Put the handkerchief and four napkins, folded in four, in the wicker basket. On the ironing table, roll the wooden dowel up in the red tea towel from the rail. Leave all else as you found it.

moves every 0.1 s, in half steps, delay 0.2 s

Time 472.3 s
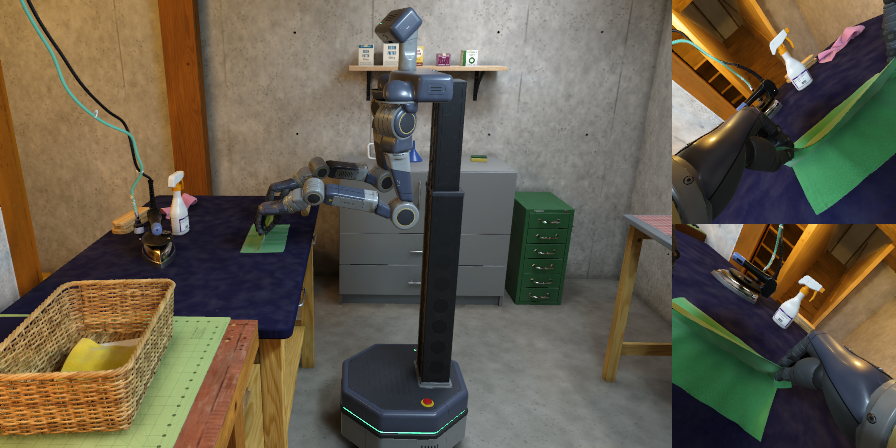C518 R440642726463592490409461485000t515544625i522554627m504550627r488547622l472549609e549624774 L440642666463592512590538480000t516460625i522449626m505452626r488453622l473451610e557624662

R531536500503500510500e511486559 L528534502497500513500
R530540498501500511500e506486553 L528536502497500513500
R526538498501500511500e502488541 L524536499499498512500
R517524498501500506500e502492521 L514524497
R505508497e501498506 L505510497499500503500
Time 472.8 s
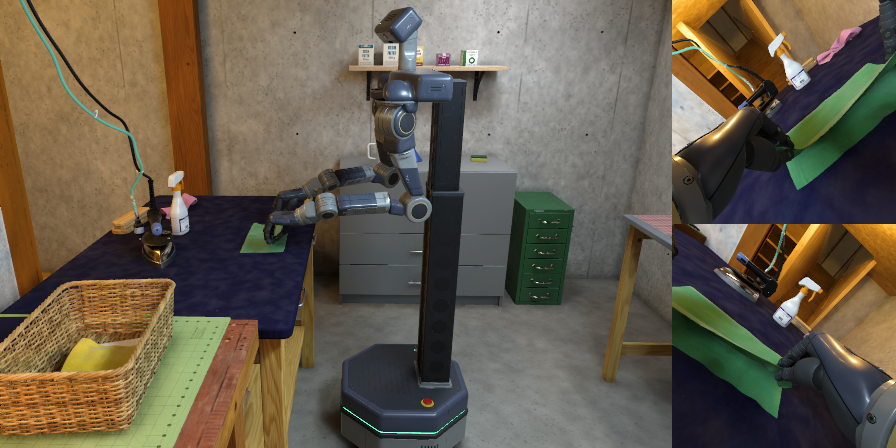C518 R445650726454589492413454486000t515544625i522554627m504550627r488547622l472549609e552621785 L446650666455589510586546480000t516460625i522449626m505452626r488453622l473451610e566621669

hold
R502500499500500500500
hold
L503498501
hold
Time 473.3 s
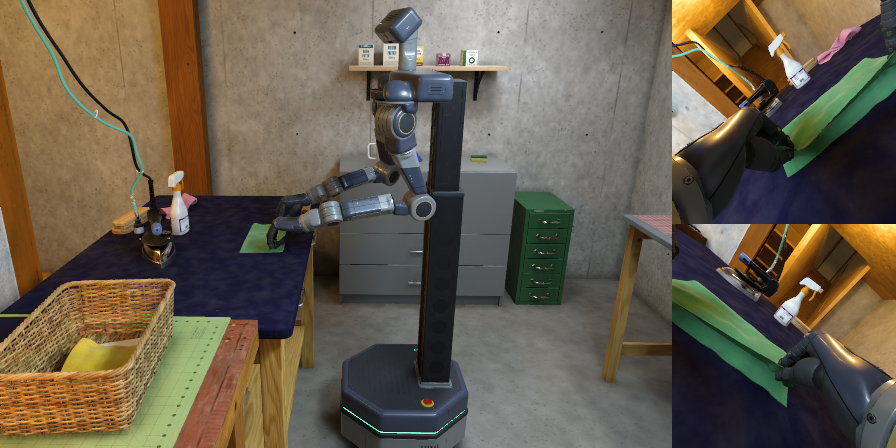C518 R447654726452587493414451485000t515544625i522554627m504550627r488547622l472549609e552620788 L447653666452587510585549480000t516460625i522449626m505452626r488453622l473451610e568620670

hold
R500498500
hold
hold
hold
Rt501512496i499492497m500498498r499504500l499504500 Lt500489496i499505498m499501498r499496500l499497500
